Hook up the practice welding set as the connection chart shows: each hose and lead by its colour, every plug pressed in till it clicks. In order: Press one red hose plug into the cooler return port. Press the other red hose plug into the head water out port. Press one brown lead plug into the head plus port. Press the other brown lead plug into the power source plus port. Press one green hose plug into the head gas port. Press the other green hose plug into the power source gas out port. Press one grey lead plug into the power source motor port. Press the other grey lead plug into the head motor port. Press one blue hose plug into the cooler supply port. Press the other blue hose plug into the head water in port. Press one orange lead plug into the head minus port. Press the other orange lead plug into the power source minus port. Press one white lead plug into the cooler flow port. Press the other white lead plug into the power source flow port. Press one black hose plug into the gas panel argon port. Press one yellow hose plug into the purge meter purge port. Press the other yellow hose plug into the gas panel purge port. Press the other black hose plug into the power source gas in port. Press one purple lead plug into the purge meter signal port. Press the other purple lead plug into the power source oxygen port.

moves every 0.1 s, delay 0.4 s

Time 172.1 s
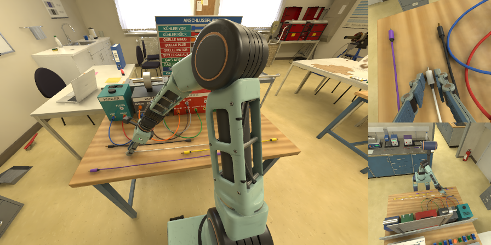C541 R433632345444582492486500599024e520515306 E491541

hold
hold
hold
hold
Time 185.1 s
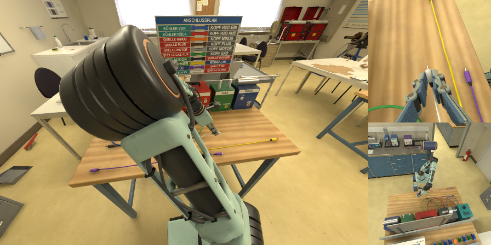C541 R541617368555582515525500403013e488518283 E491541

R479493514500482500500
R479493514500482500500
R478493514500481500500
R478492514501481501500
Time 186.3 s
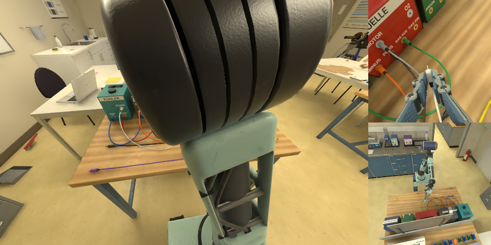C541 R514608385529582549587500450013e506508274 E491541

R478499514500482501500
R479500516500482500500
R480502517501482500500
R483505521501483501500
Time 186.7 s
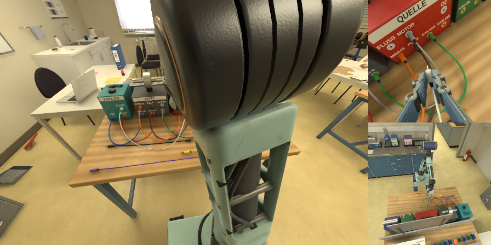C541 R503606392513582555598500478013e511507277 E491541

R488509527500486501500
R493509529500490500500
R496505524
R498501514
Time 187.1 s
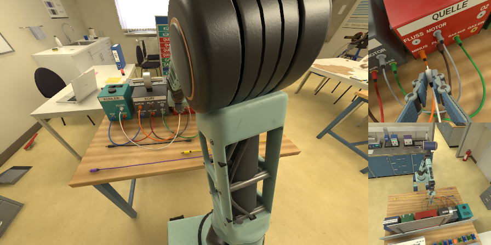C541 R494607399498582557600500505013e512508282 E491541

hold
R500500501
hold
hold
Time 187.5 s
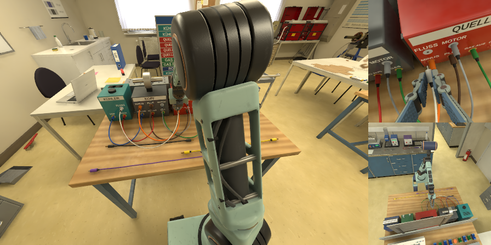C541 R490610410491583556599500517013e512511293 E491541

R502500503
R505500506
R505500508
R503500509501500500500
R500499509
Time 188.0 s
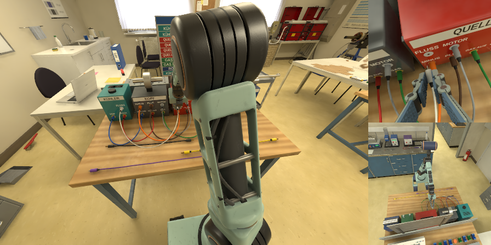C541 R490610411491582556599500516013e511512294 E491541

R499500509
R499500509
R499500509
R499500508
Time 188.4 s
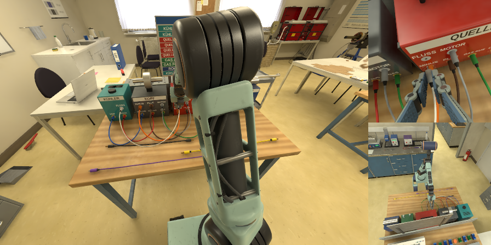C541 R492610414491582556599500516013e511513296 E491541

R499500509
R499499511
R498499512
R498499514
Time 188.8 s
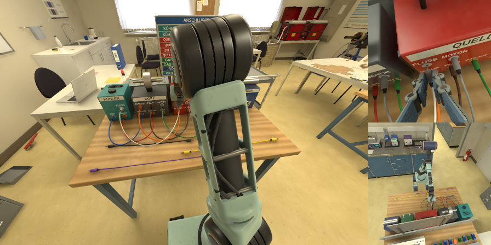C541 R492610417491582556599500516013e510514299 E491541

R498500515
R499499513
hold
R499499510
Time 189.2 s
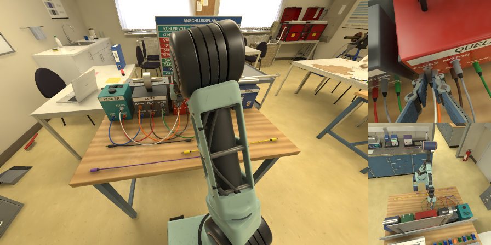C541 R491610420491583555599500516013e510516303 E491541

R499499507
R500499503
R501499500
R501499500
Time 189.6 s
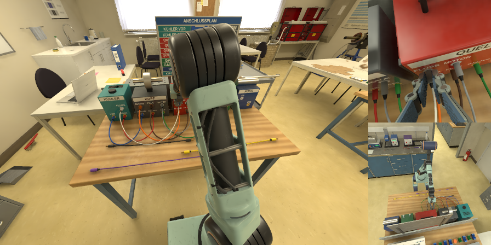C541 R491610422491584554599500517013e509516304 E491541

hold
hold
R501499500500500500512
hold
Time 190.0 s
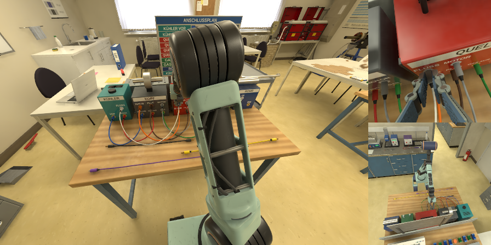C541 R491610421491583556599500516013e510515302 E491541

hold
R499501499
R499497497
R501490492
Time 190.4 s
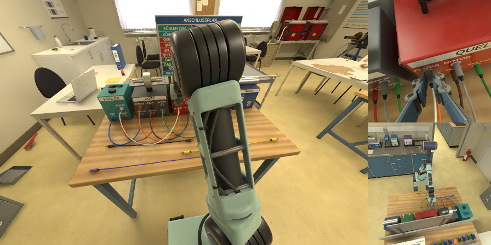C541 R491609421491582556599500517016e510515302 E491541

R503483485500503500500
R504479478500507500500
R504481476500512500500
R505487478500516500500
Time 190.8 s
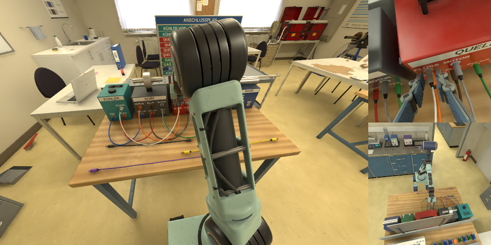C541 R491608420491582556599500517025e510515301 E491541

R505495480499518500500
R505500480499519500500
R505503481499519500500
R505505481499519500500
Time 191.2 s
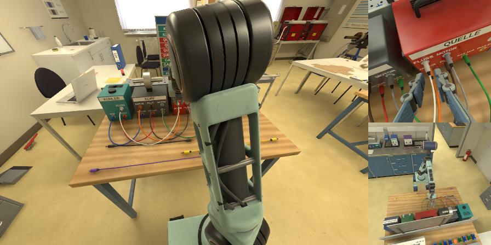C541 R493600411498582558600500504025e510511291 E491541

R505507481499519499500e477505490
R505508480500519499500
R504509481500519500500
R505509481499519500500
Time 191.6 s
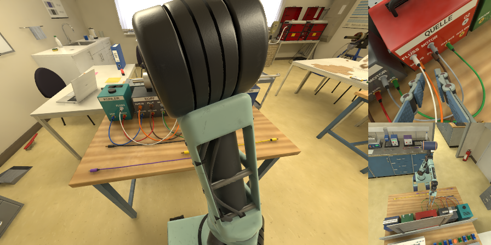C541 R495600402513582555597501476025e505510284 E491541

R505509482499519500500
R504509482499519500500
R504509481499519500500
R505508481500519499500
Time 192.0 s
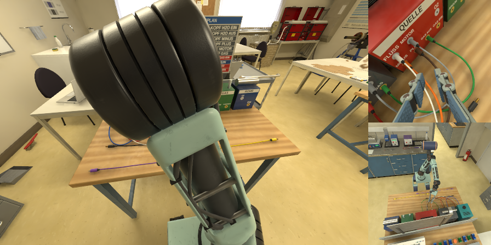C541 R498603394528582550587501450025e497512280 E491541

R505507481500519499500
R505506480499519500500
R505505480499518500500
R505503480499518500500
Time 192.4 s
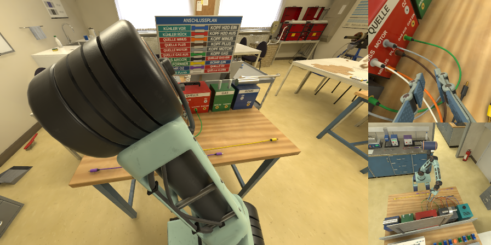C541 R500607386541583539569501428025e488516278 E491541

R504502480500519500500
R504504480500519500500
R504508481499518500500
R504513485499516500500
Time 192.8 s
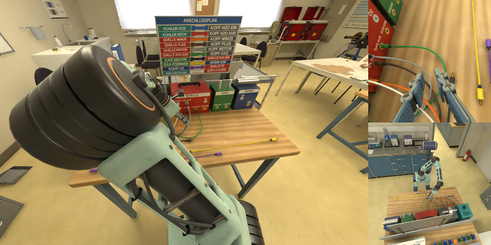C541 R502609377550582526546500411025e482520277 E491541

R503516489500513500500
R501518494500508500500
R501514498
R500507499
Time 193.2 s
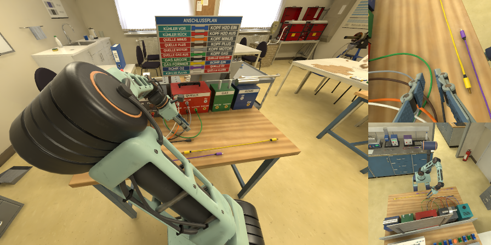C541 R504612369555583512520500402025e477524278 E491541

R500501499
hold
hold
R501506499502501500500
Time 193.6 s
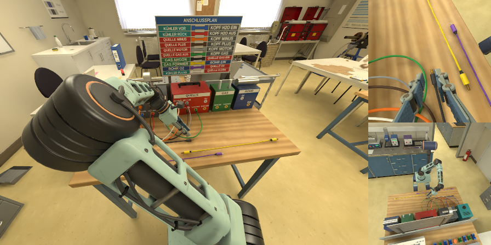C541 R505618367556582506511500401025e473528281 E491541

R501513499505501500500
R501518499507500499500
R501521498506500499500
R500520499
R500517500501500500500
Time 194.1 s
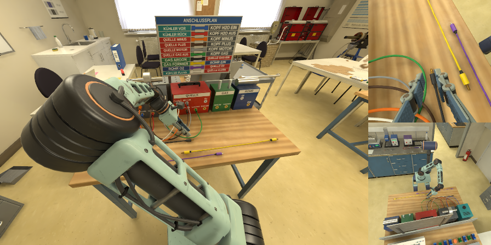C541 R505619366556583507510501401025e473528280 E491541

R500513500
R500509500
R500505500
hold
